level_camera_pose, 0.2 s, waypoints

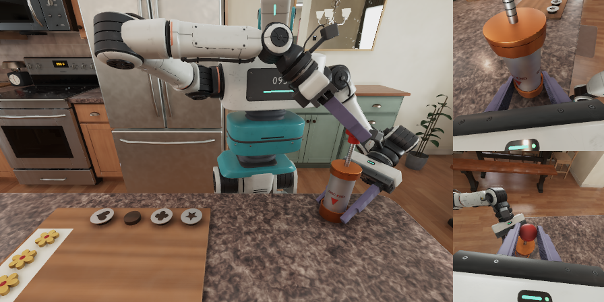R 286 169 434, 74 65 -17, -22 -1 -98, 40. L 279 387 435, -71 61 -35, -44 0 90, 65. Base. Camera 411, 0 45 89, 100 0 0
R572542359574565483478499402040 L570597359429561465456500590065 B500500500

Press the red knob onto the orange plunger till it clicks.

R572543359575564483478500402070 L570597359429561465456500590090
